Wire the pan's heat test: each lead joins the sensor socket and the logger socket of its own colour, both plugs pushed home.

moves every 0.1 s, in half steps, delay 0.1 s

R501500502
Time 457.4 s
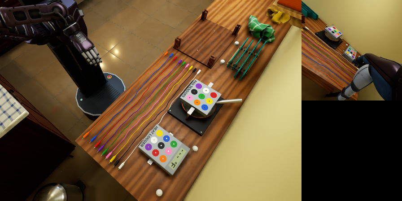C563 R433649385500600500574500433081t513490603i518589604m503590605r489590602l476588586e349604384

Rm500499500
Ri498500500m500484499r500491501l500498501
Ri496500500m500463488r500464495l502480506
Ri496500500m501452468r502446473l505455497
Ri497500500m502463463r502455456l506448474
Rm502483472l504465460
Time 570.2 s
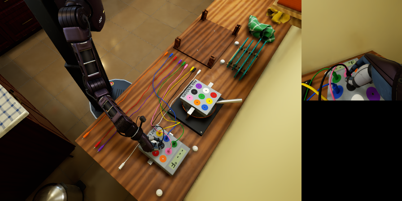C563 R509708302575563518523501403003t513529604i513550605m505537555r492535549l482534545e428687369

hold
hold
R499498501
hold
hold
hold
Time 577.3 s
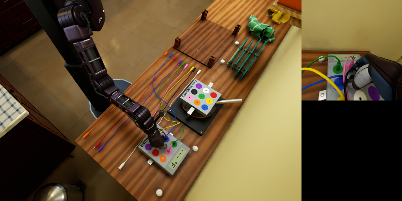C563 R514712305540591509524500403012t513522605i513557606m505536565r492533555l482533550e439682367

R474468483493492510500m500503504
R463474489488488519500m500500497
R457486492483484523500m500499494
R455498490483482526500t500501500i500498500m500498493
R453504488482484527500t501506499i501494499r500500499l500500499
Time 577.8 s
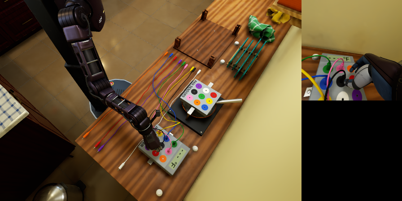C563 R505707300525597503534494406014t513522605i513557606m505538566r492533555l482533550e432680362

R453508488482484527500t500501500i500499500r499500500l501500500
R455512490482484527500t500506499i500495499m500499499l500500499
R455512490482482527500t499499500i499501500r500500501l500500501
R455514490484482529500
R453516488484484529500
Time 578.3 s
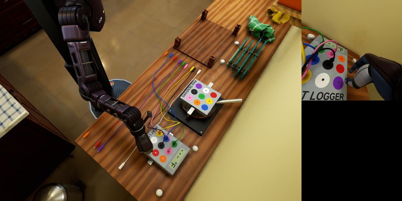C563 R492710296500599489550490414006t513526604i513553605m505536562r492533555l482533550e423678358

R455518490482484527500t500499500
R455518490482484527500i500501500
R455518490483484526500l500500499
R456520488483482526500
R457520487482482527500
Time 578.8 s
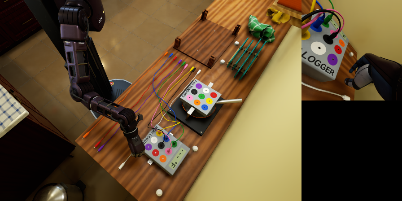C563 R479715292479594472565492424009t512524604i513554605m505536562r492533556l482533550e413677356

R456520485482484527500
R457520487482484527500
R462520485483486526500
R466520484486488520500
R470520482490490516500
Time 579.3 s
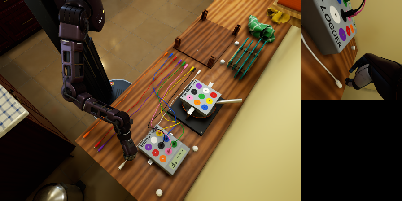C563 R467720287463581454577498436009t512524604i513554605m505536562r492533556l482533550e407675355

R474518481493494510500
R480516481
R490510487
hold
hold
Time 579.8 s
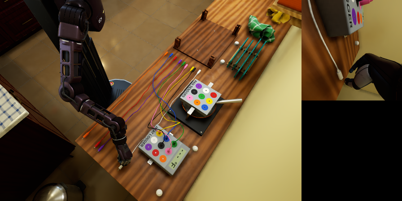C563 R462724282460576449579500439009t512524604i513554605m505536562r492533556l482533550e406674355

hold
R500498503
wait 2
R499514499
R497530497500502500500
R497534497
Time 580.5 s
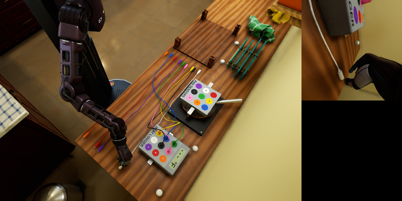C563 R461727282460577449579500438009t512524604i513554605m505536562r492533556l482533550e407675355

R500530500
R500522503
R500516503
hold
R500502503
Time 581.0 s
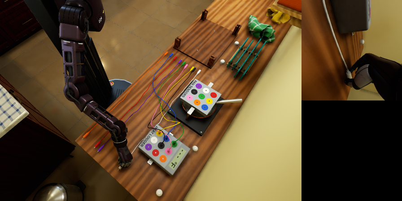C563 R461732281460576450578500438009t512524604i513554605m505536562r492533556l482533550e410677357

Rt500504500i500496500
hold
hold
Rt500504500i501494500
hold
Rt500504500i501494500
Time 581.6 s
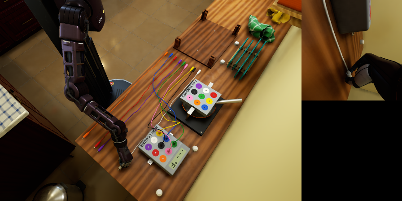C563 R461732282460576449578500438003t512528604i513552606m505536562r492533556l482533550e410677357

Rt501503499i501494498r500500499
R499502501t501507497i502490496m500500498r500500498l500500499
Rt502512495i503485494m500500497r500500497l501500498
hold
R500500503t501512496m500500497r500500497l501501498
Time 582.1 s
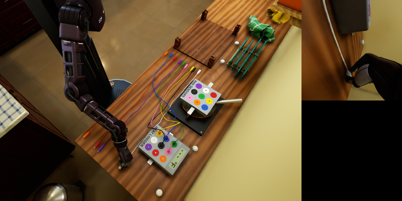C563 R461732281460576449578500438001t513530604i513550606m505536560r492533554l482533548e410677357

R500494503m500500497l501500498
R500482503r500500498e493486490
R499468501t501510497i501488496m500500497r500500498l500500498
R499460501t501506499i500492498r500500498l500500498
R500472503t501505499i500494498m500500498
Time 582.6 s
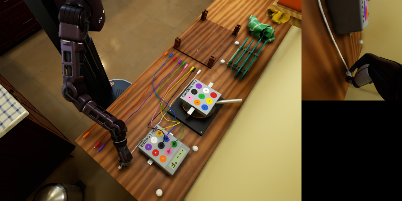C563 R461728281460577450578500438001t513529604i514550606m505537556r492533551l483533546e407674355

Rm500501499r500501499l500501499
hold
hold
R509478506503502497500
R516458512506504491500
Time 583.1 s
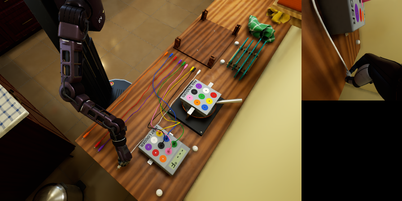C563 R461725282460577450578500438003t513528604i513550605m505537555r492534549l482534544e406673354

R517452517510506484500
R514456517514508477500
R517456517518512473500
R517456519519512471500
R519456521519512469500
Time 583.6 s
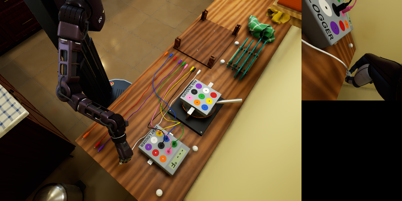C563 R466714286472588463573494432003t513528604i513550605m505538555r492534549l482534544e404671353

R519458524519512469500
R522460526521512470500
R522462526521512470500
R523464528519512469500
R522466529519512469500
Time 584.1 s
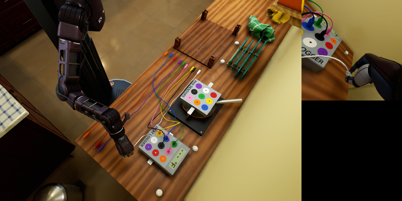C563 R472703293496598482562488422003t513528604i513550605m505538555r492534549l482534544e403674355

R522468532519512471500
R523470534519512471500
R526472533519512469500
R526474533519512469500
R528476535521512470500
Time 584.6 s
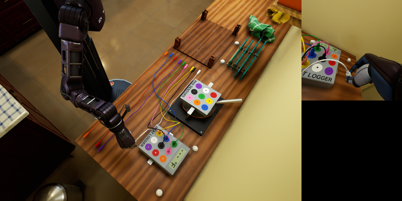C563 R479695301523597498549487414003t513528604i513550605m505538555r492534549l482534544e406679360

R530480535521512470500
R535488530519512469500
R537498528519512469500
R539514518519512469500
R535528506519512469500
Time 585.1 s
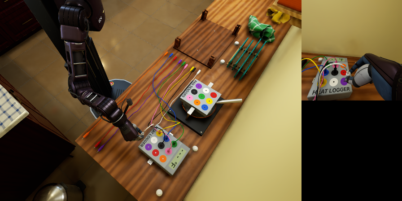C563 R489692309550586511536491407003t513528604i513550605m505538555r492534549l482534544e412686367

R531538499519512471500
R527540495518512473500
R523540497515510476500
R521538498512508479500
R517536500507506487500
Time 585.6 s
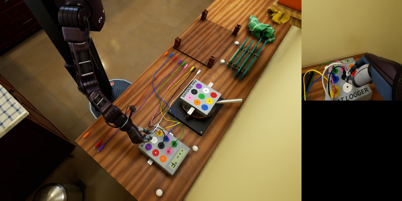C563 R497702309571568518525499403003t513528604i513550605m505538555r492534549l482534544e419691375

R516532501
R510518504
R503506503
hold
hold
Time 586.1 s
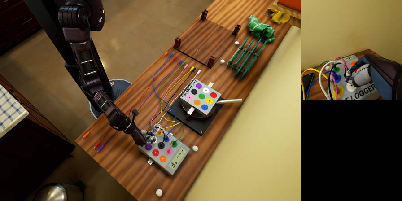C563 R500707309574565518523500403003t513528604i513550605m505538555r492534549l482534544e420691376

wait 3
R500506503
R499512501503498500500
R499512501
R499508501
R500506503
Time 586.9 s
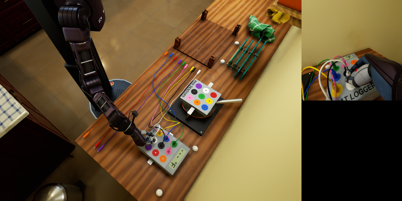C563 R500709308574564519524502403003t513528604i513550605m505538555r492534549l482534544e420691376

R501506504
R500506503
R500506503
R500506503
Rt500507498i501495499m500500501r499501500
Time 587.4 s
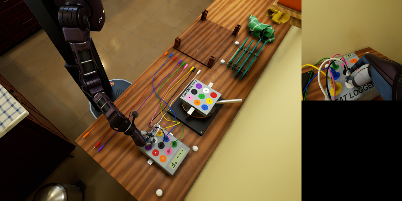C563 R500711309574564519524501403003t513528604i513550605m505538555r492534549l482534544e420691376

R501502501
R501502501t499508497i501493498
Rt499509497i501491497m500500499r500501499
Rt499509497i501489496m500500498l500501499
Rt500511497i502488496r500501498
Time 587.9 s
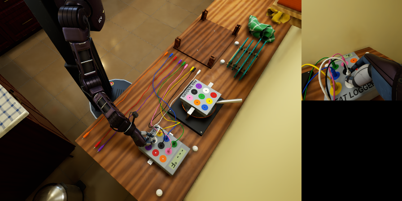C563 R500711309574564519524501403002t513530604i513550606m506538555r492535549l482534544e420691376

R500502503t501517494i503482493
R500506503t502522490i504478490
R501510501t502522490m500500499
R503512503t502523490i505477489
R503512503t501522490i504476489
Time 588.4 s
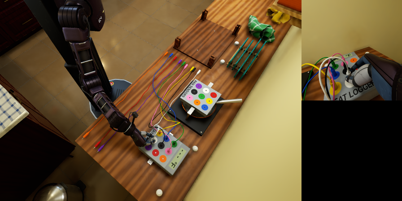C563 R500712309574564519524501403000t513531604i514550606m506538553r492536547l482535543e420691376

R500510503
R500510503
hold
hold
hold
hold
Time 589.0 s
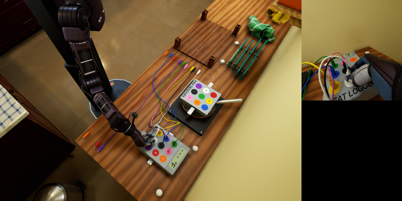C563 R499713308574564519524501403000t514531604i513550606m506538553r492536547l482535543e420691376

hold
R501500504
R500494503t500517493i503482492
Rt500506498i501493498
Rt501499500i500501500
R500496503t501497500i500503500
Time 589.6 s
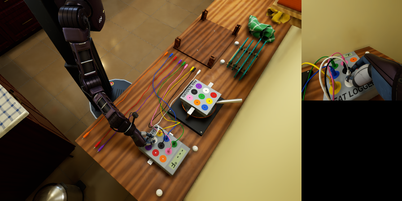C563 R499712309574564519524502403002t513530604i513551606m506538553r492536547l482535543e420691376

Rt501495500i500505500
Rt501493500i500506499m500500502r500500501l500500502
Rt500494500m500499506r500498506l500498504
Ri499502500m500499507r500498505l500499503
R501498501m500499506r500499503l501498504
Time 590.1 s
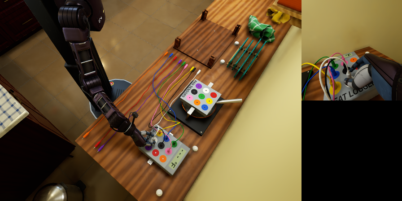C563 R499712309574564519524502403012t514522604i513558605m506536558r492534552l482534546e420691376

R506496503497500506500i500499500m500500504r500500502l501499503
R511494505496500513500t499500501
R516492510495500520500r500500502
R517490511493500524500r500500502l500500501
R520490514491500530500
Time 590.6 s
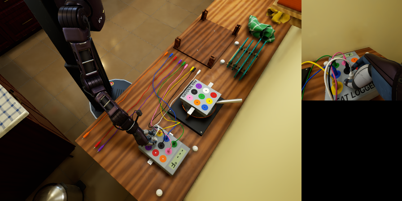C563 R502711310565574517524501403012t513522605i513557605m506536562r492534554l482533549e423691375

R521490515491500533500
R519492515491500530500m500500501
R516494515493500524500
R514496514495500520500m499500501
R510498513496500516500
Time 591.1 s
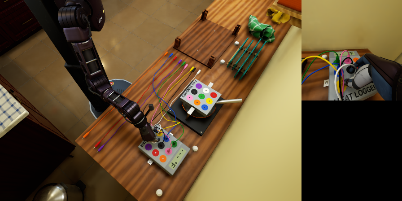C563 R506710313545589511523500403012t512522605i513557605m506537563r492534555l482533550e430689374

R509504511497498509500
R506514508
R503522503m500500499
R500528500t501499499
R499534499501500501500m500500501
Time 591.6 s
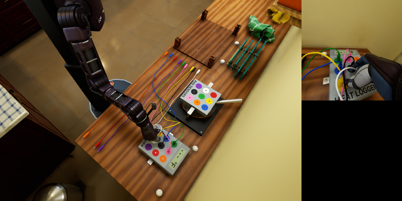C563 R506712313542590509524499403012t511522605i513557605m505537560r492534555l482533550e431689374

R497542497t502499499m500500502
R497542500t502499500m500499504
R500536503t501500501
Rt500500501m500500508
hold
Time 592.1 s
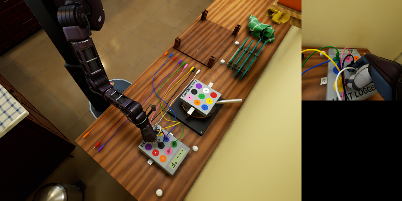C563 R506714312541591508524498403013t513521604i513557605m505536556r492534555l482533550e431688373

Rt499500500m500501510
hold
Rm500502510
Rm500503510
R501532504m500503510
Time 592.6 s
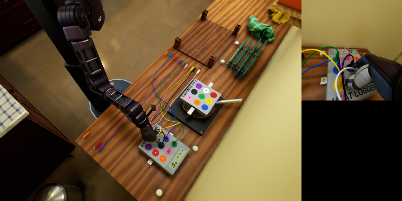C563 R505714312541591508524497403012t513521605i513557605m505535558r492534555l482533550e431688373

R501514504m500503510
R500494503m500502510
R491478492504500501500m499502509
R477468481500498503500
R456468485493492510500m499502505
